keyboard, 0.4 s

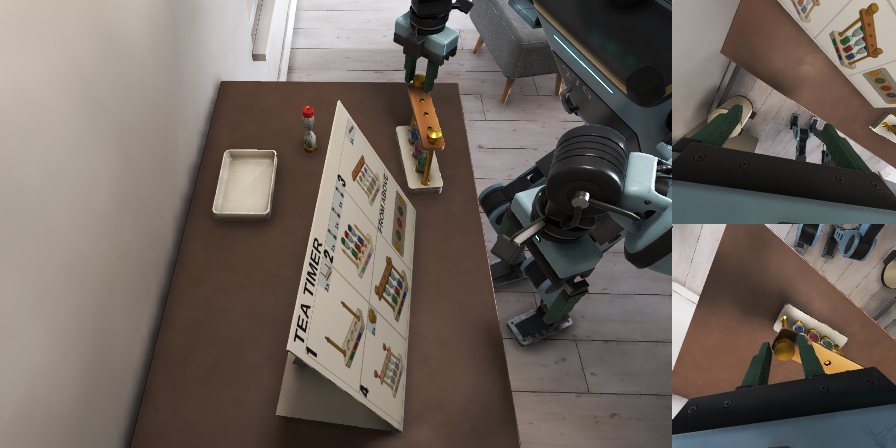R 157 657 836, 0 100 0, 73 0 -69, 36. L 249 601 355, 0 100 0, -33 0 94, 110. Base. Camera 809, -1 80 59, 100 1 0

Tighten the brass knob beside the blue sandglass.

R> r1 q18 x20
